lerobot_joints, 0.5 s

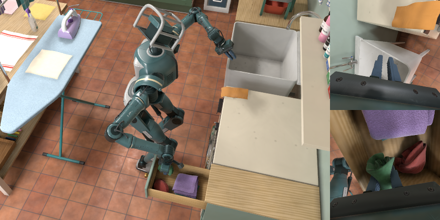R joints 93 114 -118 119 -104 71 8, 212 -502 773, -4 -1 -100, 0 -100 1, 23. L joints 94 69 -79 131 63 -78 -28, 475 252 1029, 70 -3 -72, -72 2 -70, 14. Torso joints 335. Base. Camera 399 -1351 2458, -14 60 -79, 97 23 0
{"right_j1.pos": 93.2, "right_j2.pos": 113.7, "right_j3.pos": -118.1, "right_j4.pos": 118.8, "right_j5.pos": -104.0, "right_j6.pos": 71.0, "right_j7.pos": 8.1, "right_grip.pos": 21, "left_j1.pos": 93.6, "left_j2.pos": 69.1, "left_j3.pos": -78.6, "left_j4.pos": 130.9, "left_j5.pos": 62.5, "left_j6.pos": -77.6, "left_j7.pos": -28.5, "left_grip.pos": 12, "t1.pos": 334.7, "forward.pos": 0.0, "left.pos": 0.0, "turn_left.pos": 0.0}

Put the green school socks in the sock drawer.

{"right_j1.pos": 94.4, "right_j2.pos": 112.8, "right_j3.pos": -121.3, "right_j4.pos": 117.5, "right_j5.pos": -105.0, "right_j6.pos": 69.1, "right_j7.pos": 8.1, "right_grip.pos": 20, "left_j1.pos": 93.6, "left_j2.pos": 69.1, "left_j3.pos": -78.6, "left_j4.pos": 130.9, "left_j5.pos": 62.6, "left_j6.pos": -77.6, "left_j7.pos": -28.5, "left_grip.pos": 12, "t1.pos": 334.5, "forward.pos": 0.1, "left.pos": 0.0, "turn_left.pos": 0.0}
